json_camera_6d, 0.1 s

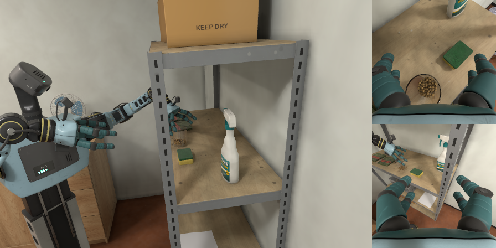R -235 32 684, 80 10 60, 56 23 -79, 84, tips 19 -50 131, 19 50 131, -19 50 131, -19 -50 131. L -9 14 1133, 62 77 -14, -60 35 -72, 112, tips 19 79 123, 19 -79 123, -19 -79 123, -19 79 123. Camera 548, -7 -93 -37
{"right": {"position": [-0.235, 0.032, 0.684], "rotation": [0.219, -0.967, -0.130, 0.563, 0.235, -0.792], "gripper": 0.084, "thumb": [0.019, -0.050, 0.131], "index": [0.019, 0.050, 0.131], "middle": [-0.019, 0.050, 0.131], "ring": [-0.019, -0.050, 0.131]}, "left": {"position": [-0.009, 0.014, 1.133], "rotation": [0.506, -0.532, -0.679, -0.596, 0.355, -0.721], "gripper": 0.112, "thumb": [0.019, 0.079, 0.123], "index": [0.019, -0.079, 0.123], "middle": [-0.019, -0.079, 0.123], "ring": [-0.019, 0.079, 0.123]}}

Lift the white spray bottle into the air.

{"right": {"position": [-0.212, 0.011, 0.706], "rotation": [0.255, -0.955, -0.151, 0.443, 0.254, -0.860], "gripper": 0.084, "thumb": [0.019, -0.050, 0.131], "index": [0.019, 0.050, 0.131], "middle": [-0.019, 0.050, 0.131], "ring": [-0.019, -0.050, 0.131]}, "left": {"position": [0.023, 0.025, 1.073], "rotation": [0.469, -0.626, -0.623, -0.520, 0.375, -0.767], "gripper": 0.112, "thumb": [0.019, 0.080, 0.122], "index": [0.019, -0.079, 0.123], "middle": [-0.019, -0.079, 0.123], "ring": [-0.019, 0.079, 0.123]}}
